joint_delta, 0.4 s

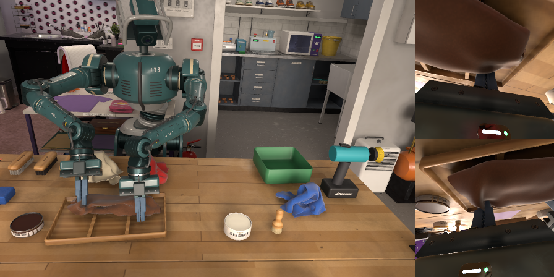R joints 89 23 -101 76 63 -54 53, 658 -88 58, 58 11 -81, -20 98 -1, 3. L joints 80 4 -81 40 64 -74 46, 680 86 24, 33 5 -94, -15 99 0, 1. Torso joints 396. Base. Camera 1351 229 604, -90 5 -43, 3 100 6

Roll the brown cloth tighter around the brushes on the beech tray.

R500500500500500500499497 L505517488539458515572502 B500500500
